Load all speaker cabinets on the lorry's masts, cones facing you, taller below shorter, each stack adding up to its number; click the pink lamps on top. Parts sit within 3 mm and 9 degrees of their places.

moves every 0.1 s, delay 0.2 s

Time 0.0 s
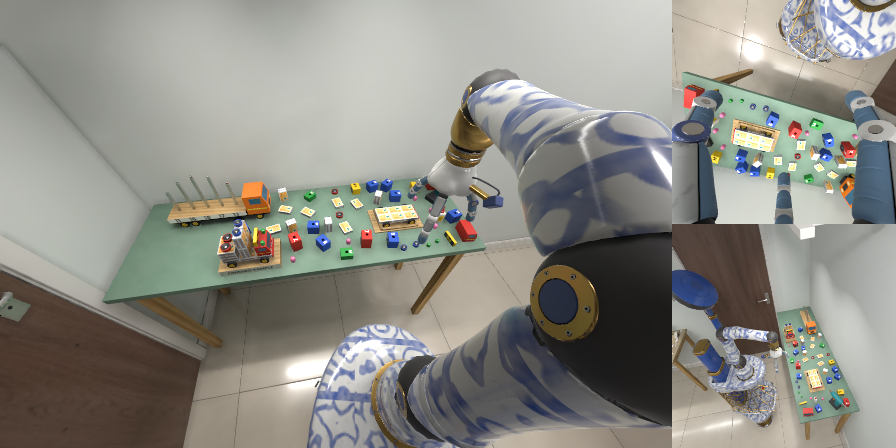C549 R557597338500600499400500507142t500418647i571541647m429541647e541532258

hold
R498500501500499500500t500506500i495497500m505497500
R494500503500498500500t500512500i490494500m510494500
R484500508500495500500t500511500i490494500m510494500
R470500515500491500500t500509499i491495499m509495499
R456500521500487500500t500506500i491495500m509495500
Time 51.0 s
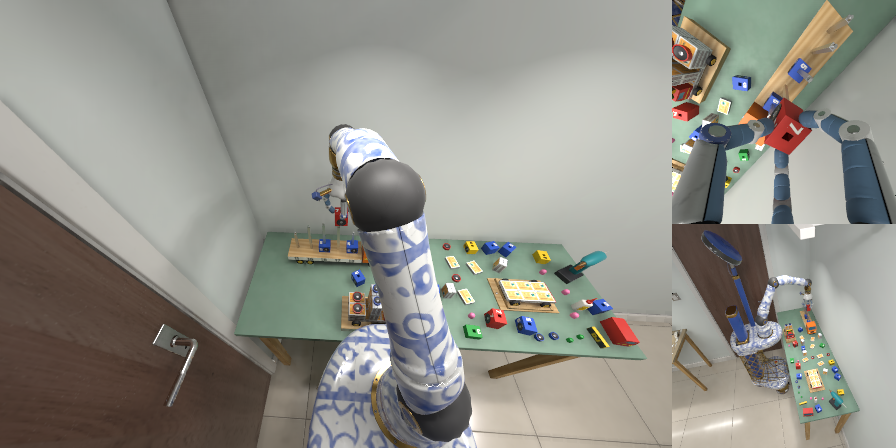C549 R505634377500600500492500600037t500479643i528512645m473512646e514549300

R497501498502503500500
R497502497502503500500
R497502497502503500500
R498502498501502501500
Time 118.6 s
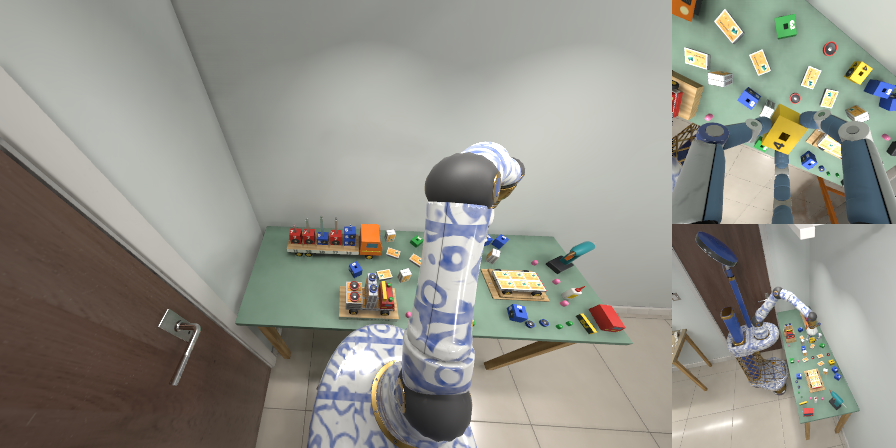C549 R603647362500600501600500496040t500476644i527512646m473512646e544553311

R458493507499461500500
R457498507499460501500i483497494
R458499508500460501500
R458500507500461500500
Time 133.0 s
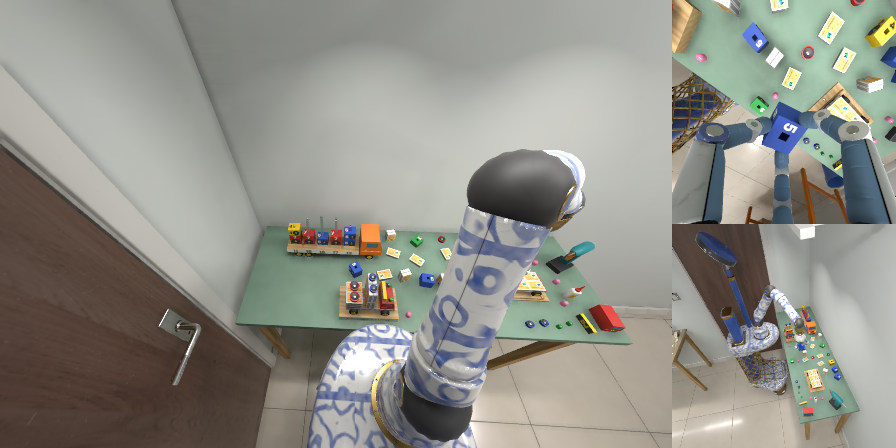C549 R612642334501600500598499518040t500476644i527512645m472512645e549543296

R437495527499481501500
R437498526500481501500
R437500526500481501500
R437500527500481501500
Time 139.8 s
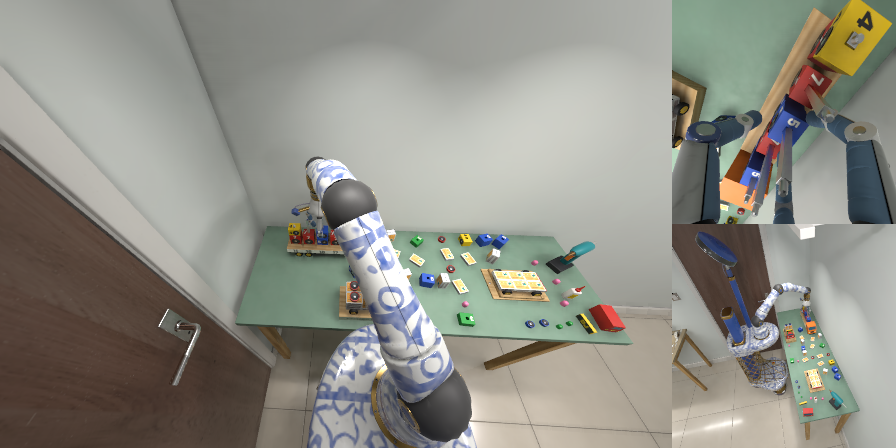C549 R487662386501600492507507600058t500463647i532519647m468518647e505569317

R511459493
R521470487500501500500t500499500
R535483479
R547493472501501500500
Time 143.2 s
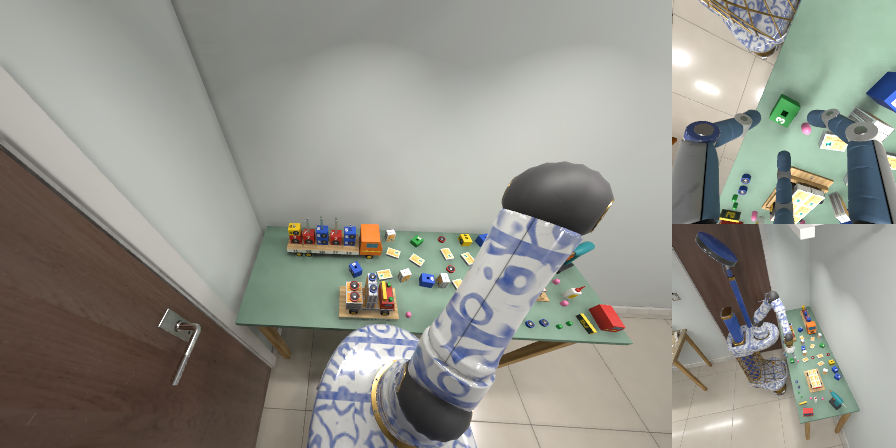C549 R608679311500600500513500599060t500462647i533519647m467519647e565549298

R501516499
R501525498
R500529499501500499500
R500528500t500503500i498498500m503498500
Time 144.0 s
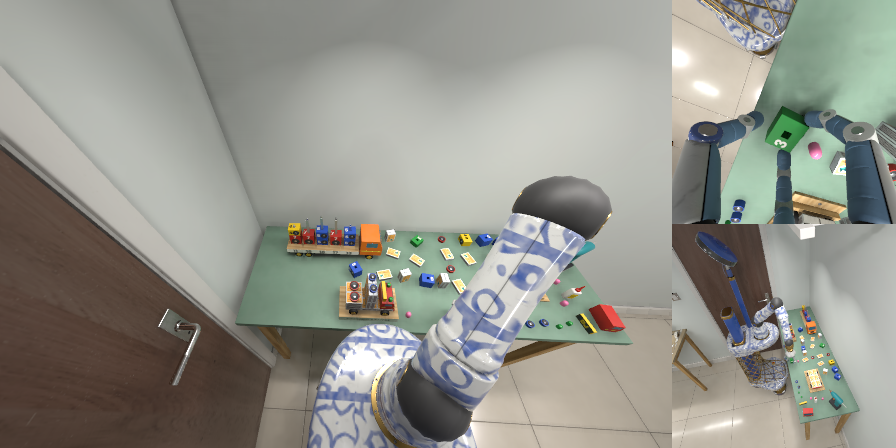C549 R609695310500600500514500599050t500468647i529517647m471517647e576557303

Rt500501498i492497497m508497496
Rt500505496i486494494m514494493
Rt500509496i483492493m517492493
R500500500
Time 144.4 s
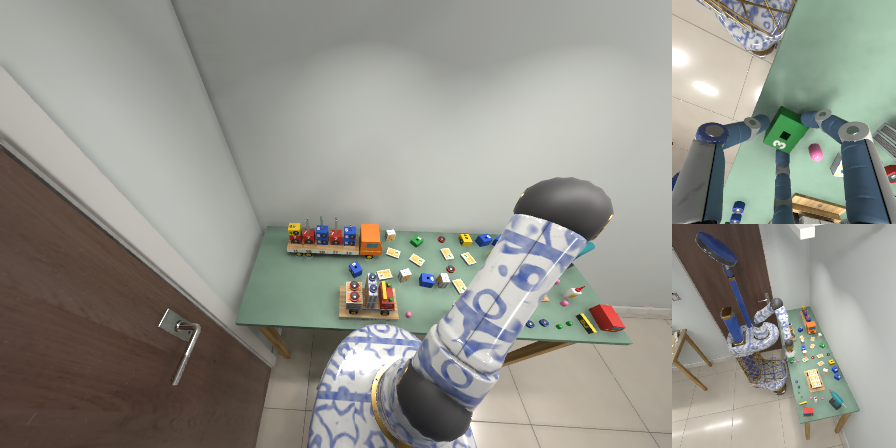C549 R609695311500600501514499599043t500474645i528514647m473513647e577557302

Rt500505498
R500496500i484495494
R500490500m516495494
R497476502500497500500
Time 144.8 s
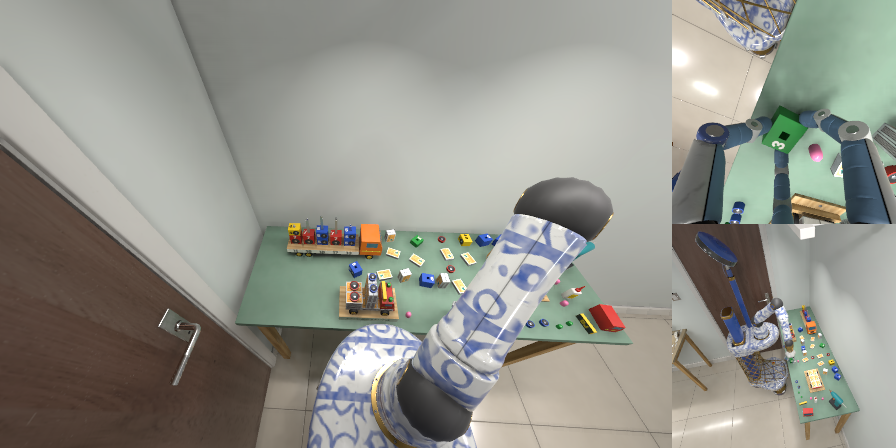C549 R609695311500600501514499599039t500476644i528512646m473512646e577558303

R493462505500493500500
R482449513499484500500
R472443521499474500500m517495494
R463441528499465500500
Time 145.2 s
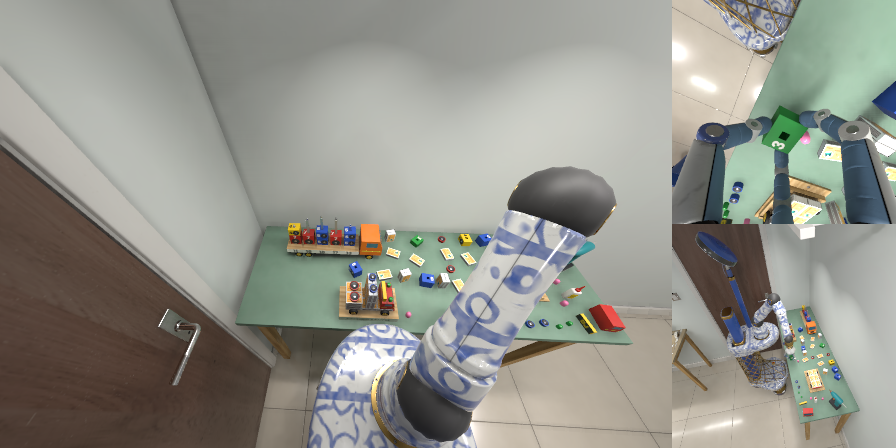C549 R607683312501600501506499600039t500476644i528512646m473512646e569551300

R459442531499461501500
R457448532499459501500i483495494
R457457533500458500500
R457473533500458500500m517496494
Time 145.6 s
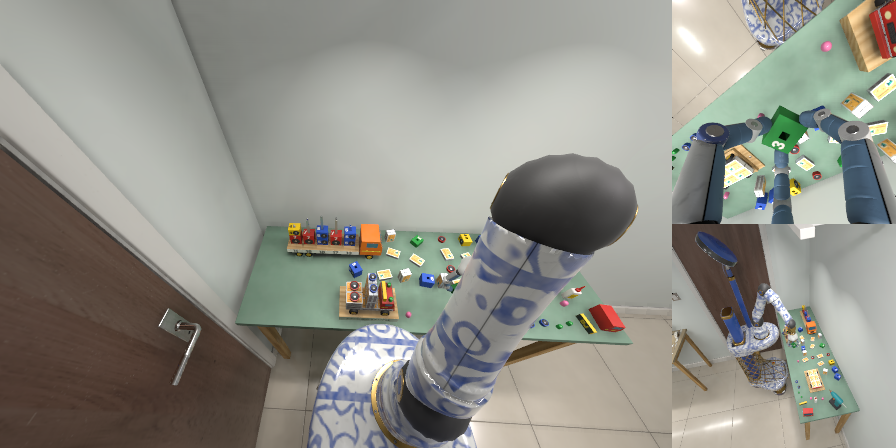C549 R591658324500600501457500590039t500476644i528512646m473512646e551539286

R456486533500459501500
R457495533499459501500
R457499533500459500500i483496494
R456501533500459500500
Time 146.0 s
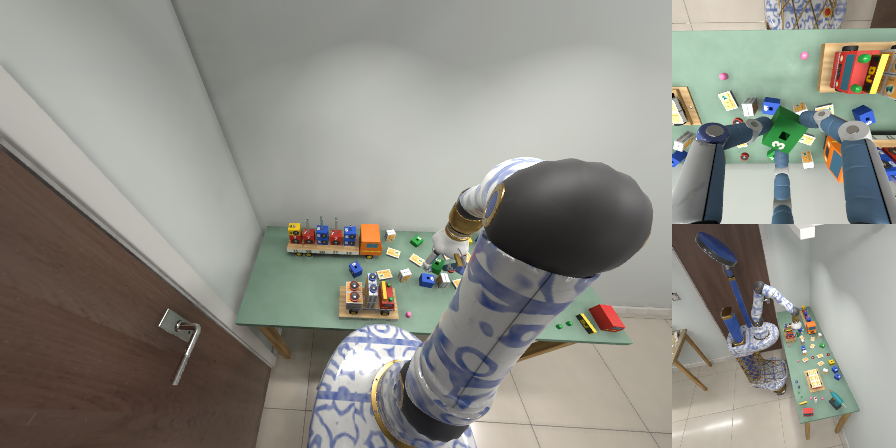C549 R573648338500600500413500549039t500476644i528512646m473512646e544536280

R457500532500459501500e490506518
R458500532500459501500t500502500m518496494
R457500532501460501500i482496494m518496493
R457500532501460500500
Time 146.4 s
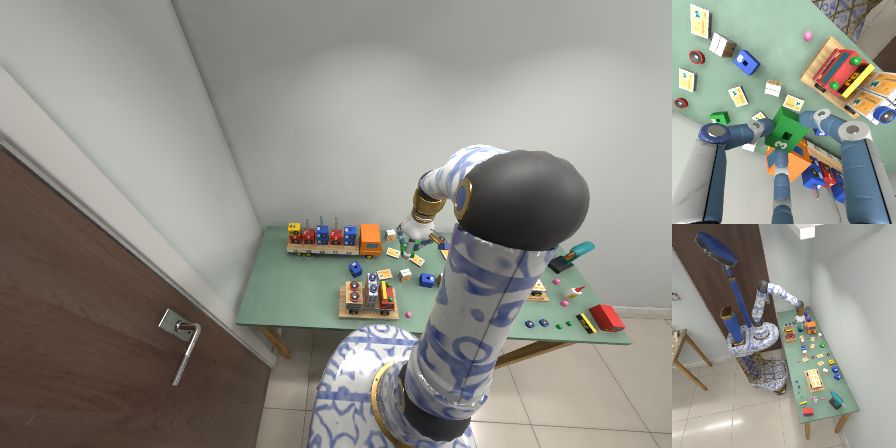C549 R555648352500600499400500490037t500479643i528512646m473511646e541538286

R457500533501459500500
R458500532500459500500i482497494m518497494
R458500532500459501500
R458500532501460501500
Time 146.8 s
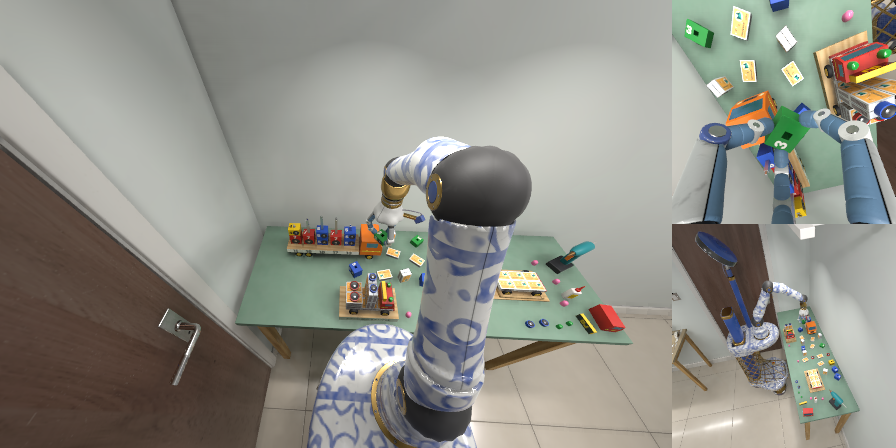C549 R537648366500600499424500435037t500479644i528512646m473511645e537542296

R459500531501461501500
R464500527501465500500
R472500522501472500500i481498494m519498494
R483500514501483501500
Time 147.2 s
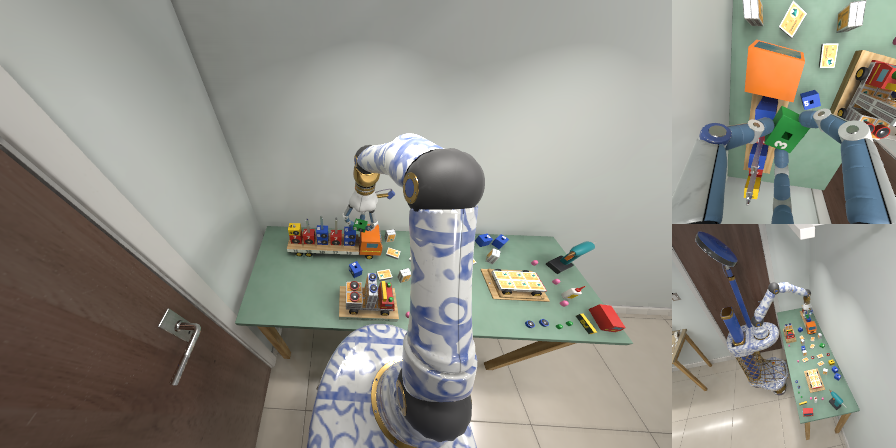C549 R520648379500600499472499404037t500479644i528512646m473511646e534549307

R492501506501493501500
R498504501i482498494
R500507500
R501506500500500500500
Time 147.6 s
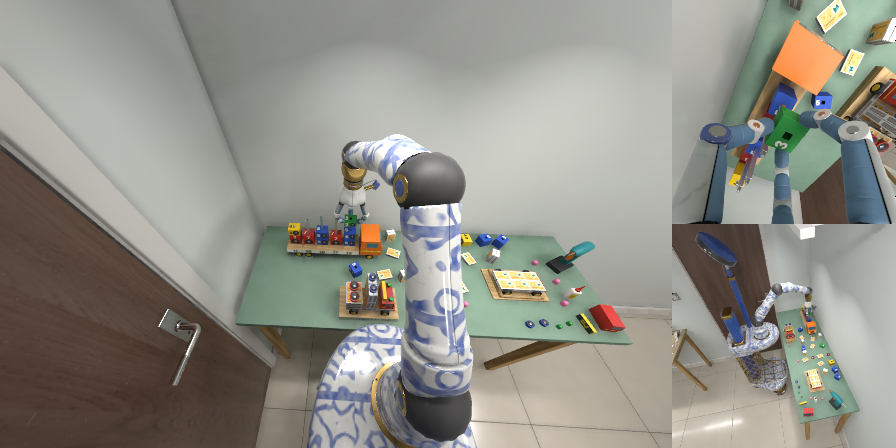C549 R513649384500600500494500400038t500479644i528512646m473512646e533554312

Rt500501500
R500500500i481498494m519498493
hold
Rt500500499
Ri482499494
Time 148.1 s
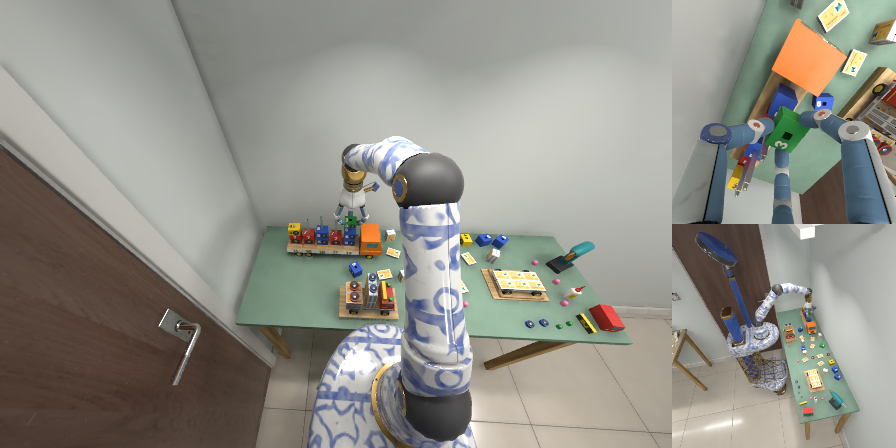C549 R513651384500600500494500400038t500479644i528512646m473512646e533554313

hold
hold
Rt500503499i484494494m516494494
R501500502498499500500
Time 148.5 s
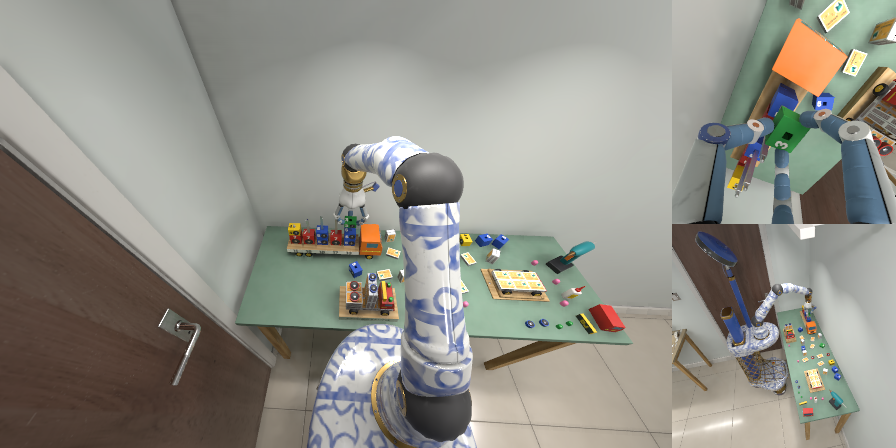C549 R513651384500600500494500400038t500478643i528513646m473512646e533554313

R501501504495499499500
R501502505494500499500m516496494
R501502505494500499500i484496494
R501503503
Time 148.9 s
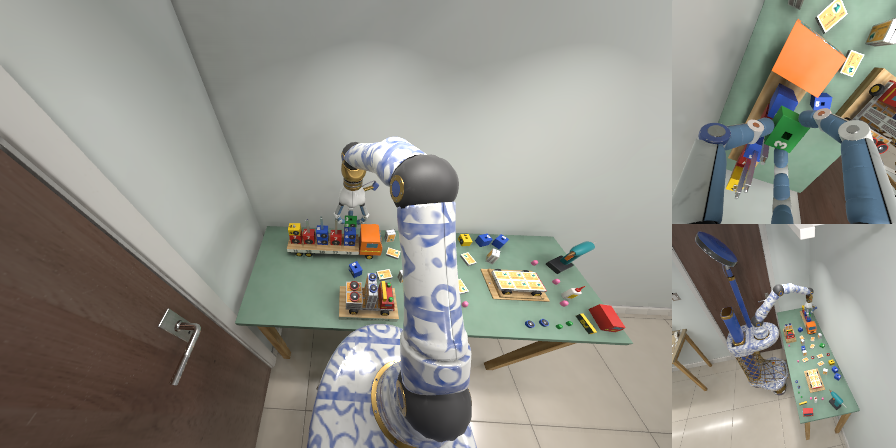C549 R513651385501600495495495400037t500479643i528511646m473511645e532556315

R501505501
R500506500i484497495
R500506500e497502501
R500506500e497501501
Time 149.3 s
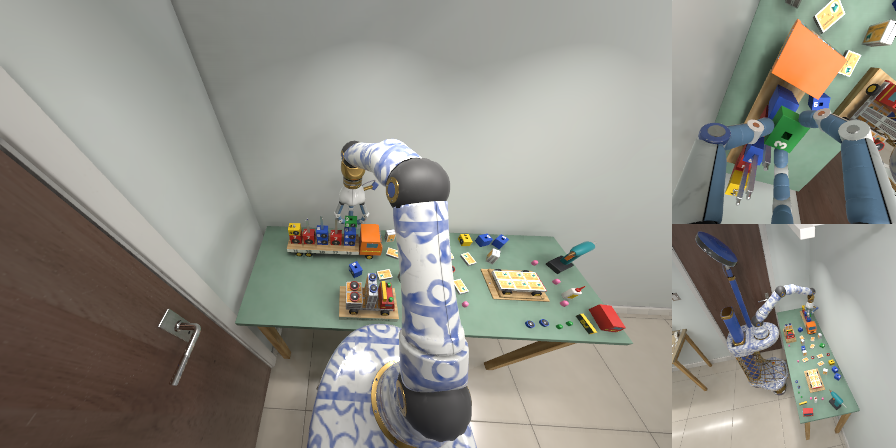C549 R514653386501600491495491401037t500479643i528511645m473511645e532560319

R500505500e498501501
R500505500
R500505500i483497495
Rm516497495
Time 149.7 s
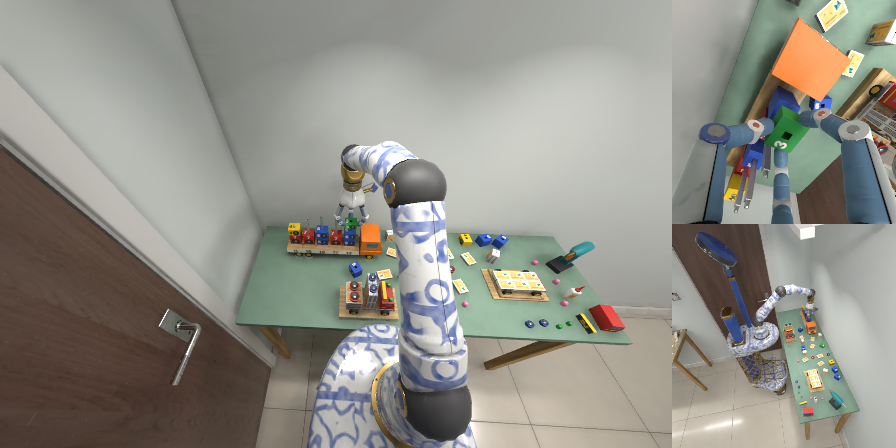C549 R514655386501600491495491401037t500479643i528511645m473511645e531561319

R500500500
hold
hold
Rm517497494
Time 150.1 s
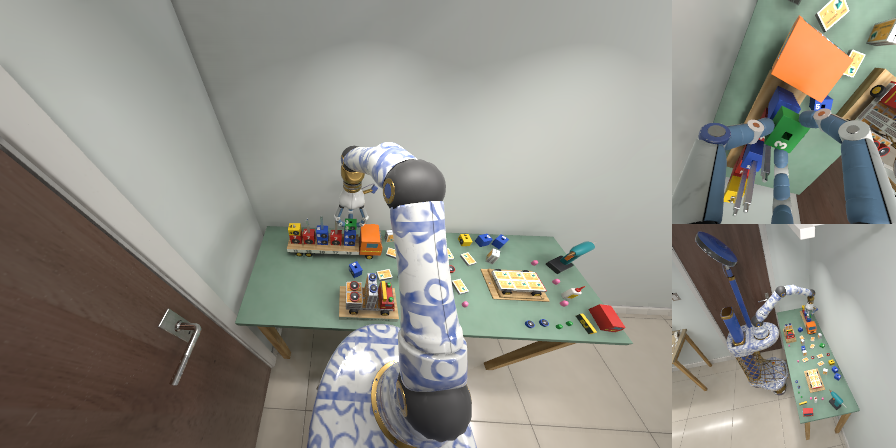C549 R514656386501600491495491401037t500479643i528512646m473511645e531561319

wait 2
R501504500
R501509500t500502499i488497496m512497496
R500512500t500501500i496499499m504499499
R500511500t500499500i501500500m499500500
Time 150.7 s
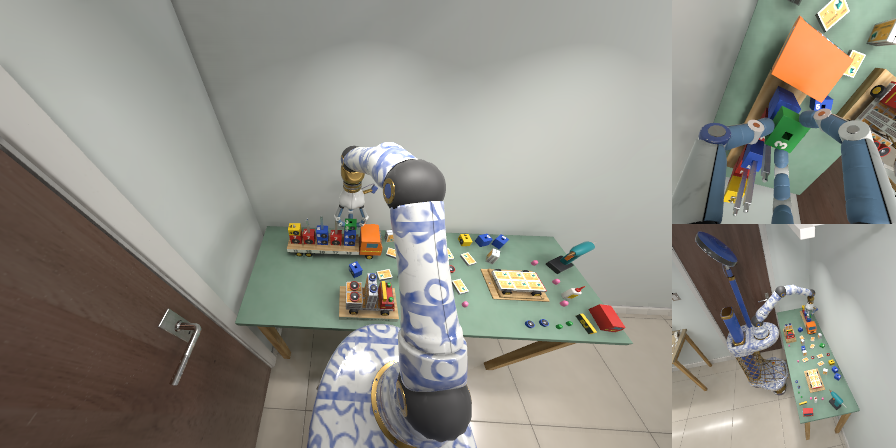C549 R514657386501600491495491401037t500479643i528512646m473511645e531561320

R500507500t500498500i501501500m499501500
Rt500498500i501501500m499501500
Rt500497500i502501500m499501500
Rt500492501i504504500m496504500
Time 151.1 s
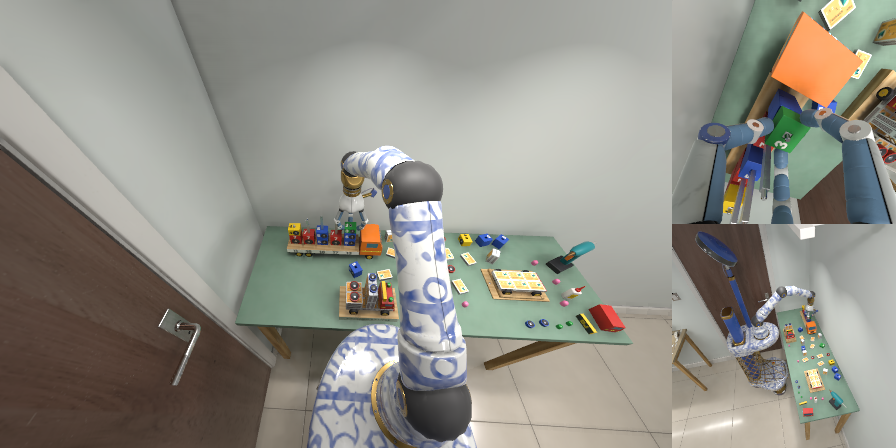C549 R514661386501600491495491401041t500478643i530512646m471512646e531563321

Rt500490502i504505500m496505500
Rt500491503i501504501m498504501
Rt500494502m499503501
Rt500496501
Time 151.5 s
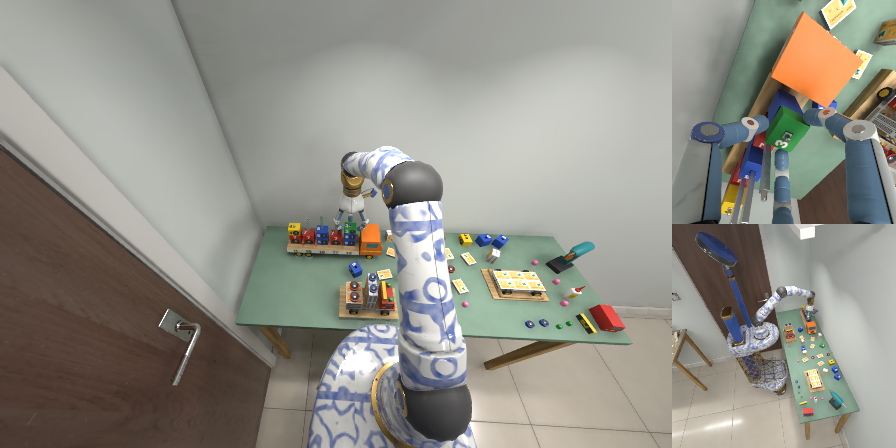C549 R514661386501600491495491401051t500470644i533516646m468515646e531563321

Ri499501500m500501500
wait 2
R500495500
R500489500
R501478500
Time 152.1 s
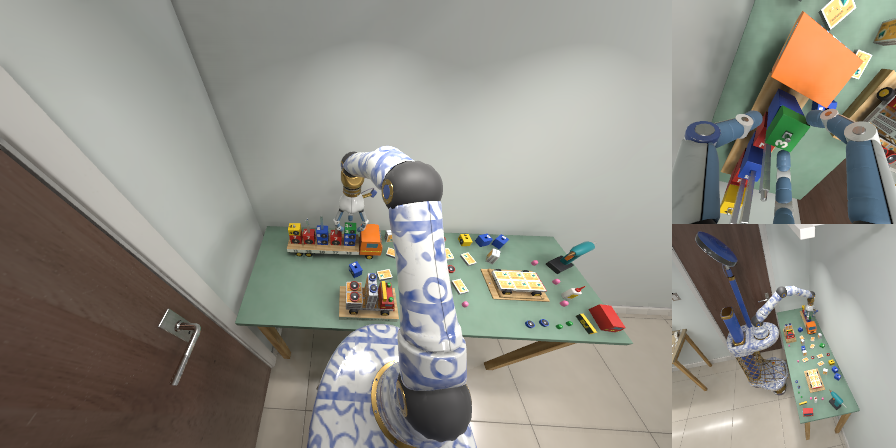C549 R514661386501600491495491401058t500464646i532519647m468518647e531563321

R502471500t500498500i501500500m499501500
R507474499500505500500
R515484499499511501500
R531493499499521501500
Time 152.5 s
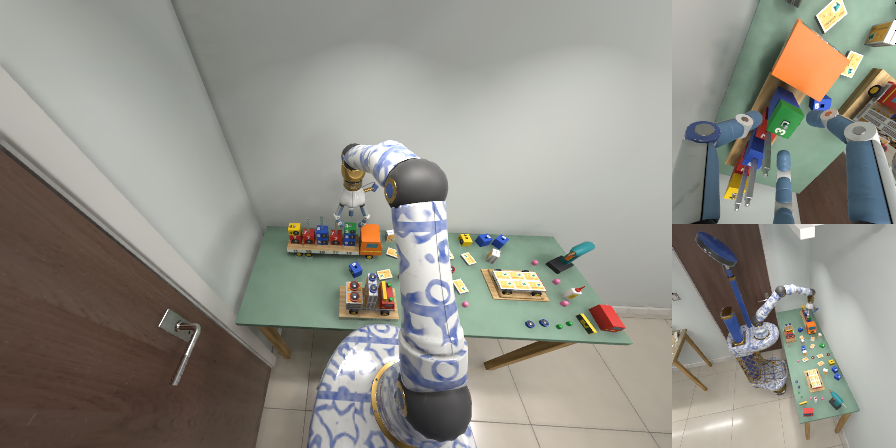C549 R514653386501600491495491401058t500463646i532519647m467518647e532560318

R545498498498530501500
R554499497498536501500
R557500497498539501500
R558500497499540501500
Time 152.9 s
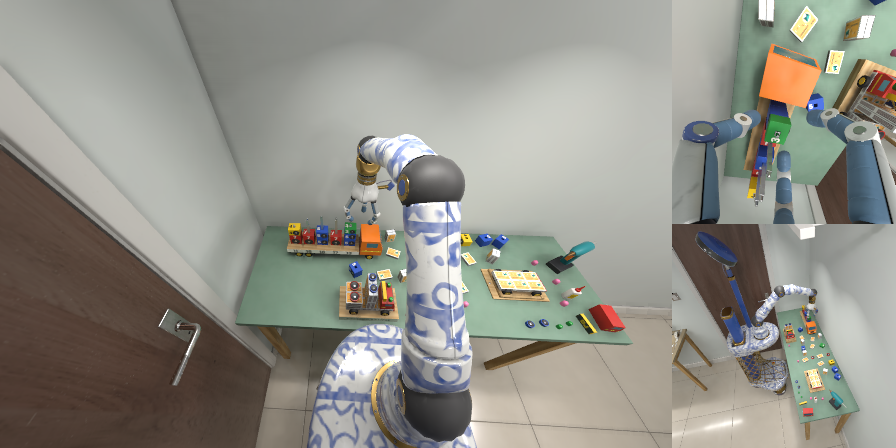C549 R526648386497599490466490406060t500462646i533519647m467519647e537557316

R559500497499540501500e518498497
R559500497499540501500
R558500497499540501500
R558500496500540502500
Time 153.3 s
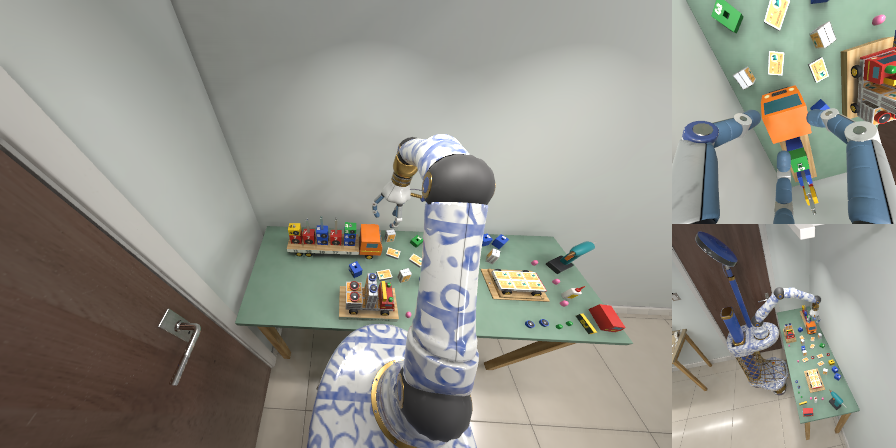C549 R550649384490599492421487440060t500462646i533519647m467519647e546556314

R558500496500540502500
R558500496500540501500
R557502497501539501500
R558510497501540501500
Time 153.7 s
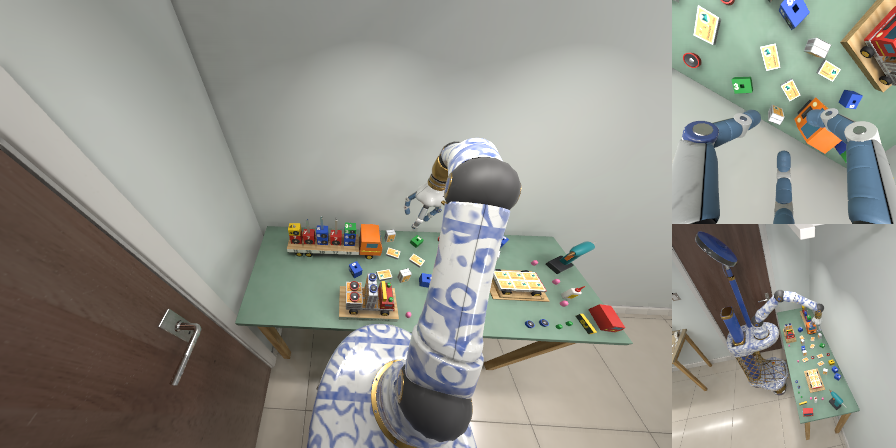C549 R575649383484599499401484496060t500462646i533519647m467519647e555557314

R558521496501540501500e520516507
R557536497501539501500e521522511
R555547497502539501500e524527512
R551549497502536500500e523529512
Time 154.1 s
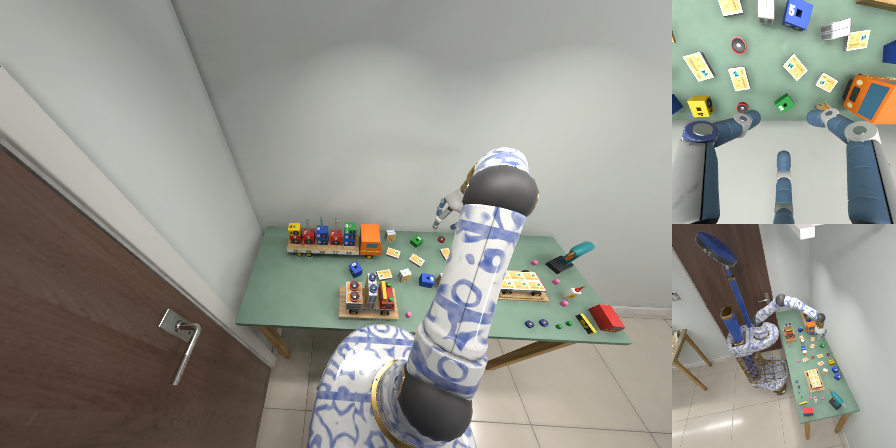C549 R599653382485598509416482552060t500462646i533519647m467519647e564562315

R543544497502530500500
R528529498501520499500
R514516499501510499500
R504506500501504499500
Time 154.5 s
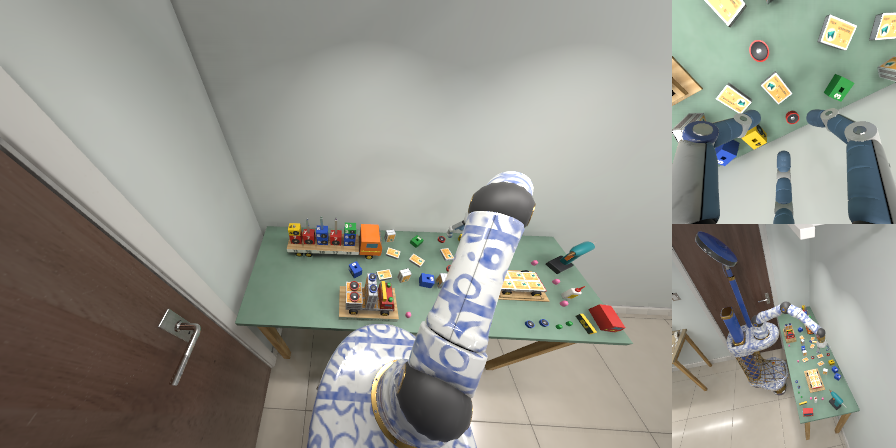C549 R621672380490598517453480586060t500462646i533519647m467519647e574574320

hold
hold
hold
hold
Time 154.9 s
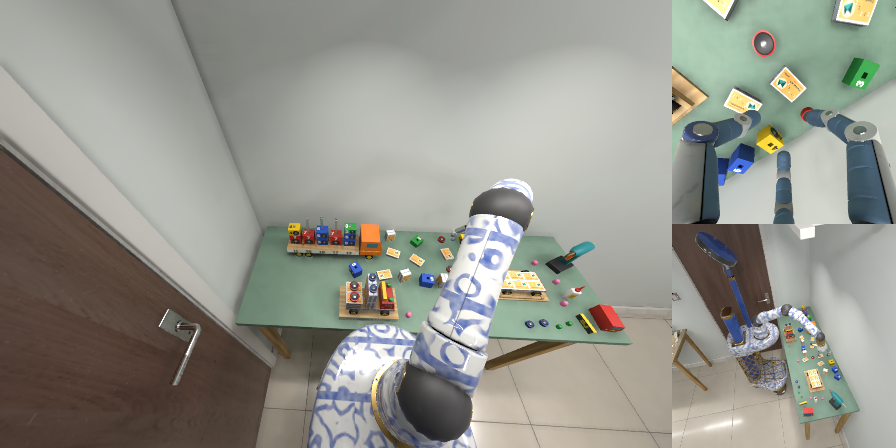C549 R625677380493598519462480590060t500462646i533519647m467519647e576577321

B500499500
B502492500
B507478500
B511463500
B514451500
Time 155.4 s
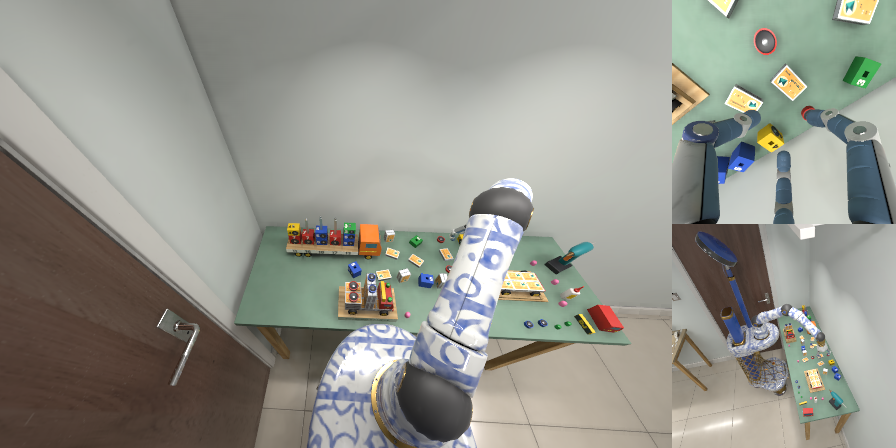C549 R625676380493598519462480590060t500462646i533519647m467519647e575576321

B516446501
B516447501
B514454500
B510464500
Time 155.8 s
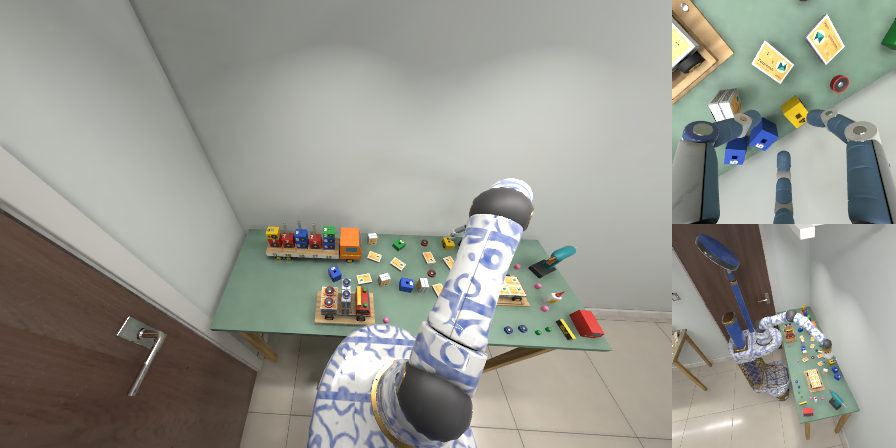C549 R624677380493598519462480590060t500462646i533519647m467519647e572577320

B506479500
hold
hold
R499499500
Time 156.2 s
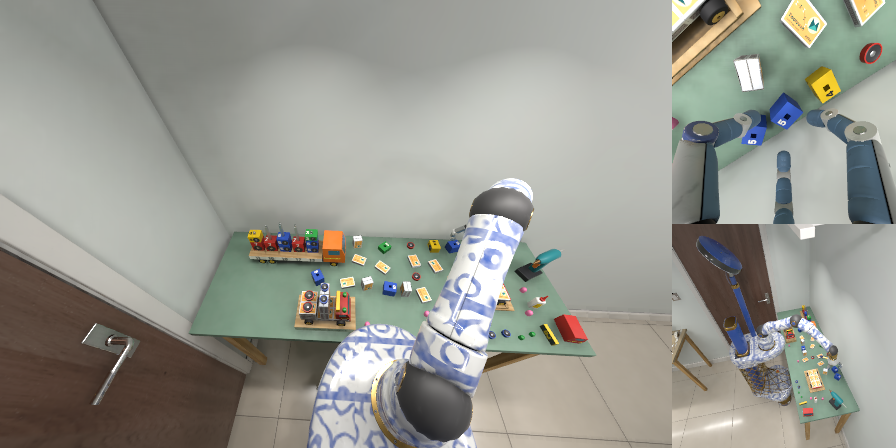C549 R624677380492598519462480590060t500462646i533519647m467519647e575577320

hold
hold
hold
hold
